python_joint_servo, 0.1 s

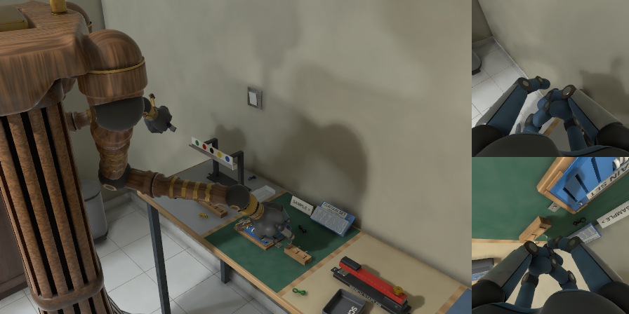R joints -91 43 128 119 -4 -56 -61, 601 -265 74, 66 -12 -74, 75 15 65, 0, tips 0 19 147, 7 -1 176, 0 -24 110, -6 -1 176. L joints -59 -48 62 125 2 -67 -139, 519 607 176, 57 48 -67, 69 16 71, 0, tips 0 -20 146, 15 0 179, 0 24 108, -15 0 179. Torso joints 511. Base. Camera -164 -1242 1059, 43 76 -48, 86 -50 -2
right.servo_j([-1.582, 0.752, 2.235, 2.076, -0.071, -0.980, -1.060])
right.gripper.move(0.000)
right.move_thumb(0.000, 0.019, 0.147)
right.move_index(0.007, -0.001, 0.176)
right.move_middle(0.000, -0.024, 0.110)
right.move_ring(-0.006, -0.001, 0.176)
left.servo_j([-1.035, -0.844, 1.083, 2.188, 0.029, -1.178, -2.433])
left.gripper.move(0.000)
left.move_thumb(0.000, -0.020, 0.146)
left.move_index(0.015, 0.000, 0.179)
left.move_middle(0.000, 0.024, 0.108)
left.move_ring(-0.015, 0.000, 0.179)
torso.move(0.511)
base.move(0.000, 0.000, 0.000)

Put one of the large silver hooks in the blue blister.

right.servo_j([-1.518, 0.785, 2.149, 2.095, -0.228, -1.089, -1.028])
right.move_thumb(0.000, 0.027, 0.140)
right.move_index(0.004, -0.001, 0.174)
right.move_middle(0.000, -0.026, 0.113)
right.move_ring(-0.002, 0.000, 0.173)
left.servo_j([-1.035, -0.845, 1.083, 2.189, 0.029, -1.179, -2.433])
left.gripper.move(0.001)
left.move_thumb(0.000, -0.026, 0.138)
left.move_index(0.014, 0.000, 0.179)
left.move_middle(0.000, 0.025, 0.112)
